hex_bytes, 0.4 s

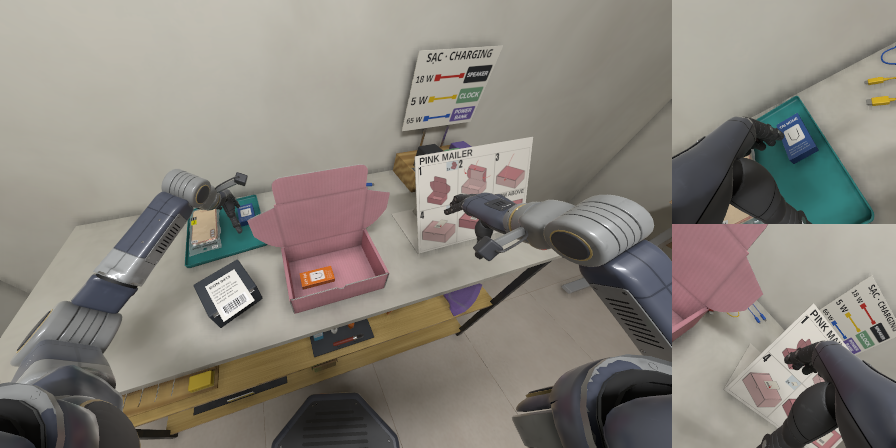R 290 379 336, 13 96 26, -29 -22 93, 96, tips 15 -12 123, 21 106 124, 4 106 125, -13 107 122, -28 104 102. L -311 496 499, 15 99 4, 38 -2 -93, 96, tips 15 12 123, 21 -105 124, 4 -106 126, -13 -107 122, -28 -101 104. Base. Camera 590, 0 73 69, 100 0 0

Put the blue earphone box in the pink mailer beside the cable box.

8008008008008008000008008008008008008008008008008008008008008008008C642F87280779A80E000800800800800800800800800800800800800800800800800800800
